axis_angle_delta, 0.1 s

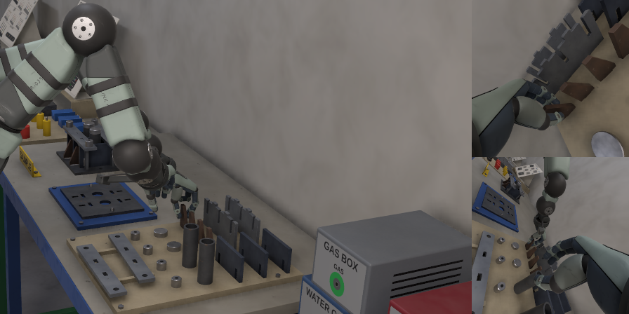R 438 -181 1043, 22 27 -94, 59 73 35, 30, tips 13 18 105, 20 61 105, 5 60 105, -8 34 56. L 598 31 901, 0 0 -100, -100 -1 0, 9, tips 13 -28 105, 20 -50 105, 5 -50 105, -8 -34 56. Base. Camera -121 -1508 1645, 46 83 -33, 88 -46 7

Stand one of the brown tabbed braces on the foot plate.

right position: 0.0 0.0 0.0; gripper: 3.0; thumb: 0.0 0.0 0.0; index: 0.0 0.0 0.0; middle: 0.0 0.0 0.0; ring: 0.0 0.0 0.0
left position: 0.0 0.0 -0.4; rotation: -0.38 -0.91 0.16 0.1; gripper: 0.0; thumb: 0.0 -0.5 0.0; index: 0.0 0.5 0.0; middle: 0.0 0.5 0.0; ring: 0.0 0.0 0.1
base: 0.0 0.0 0.0
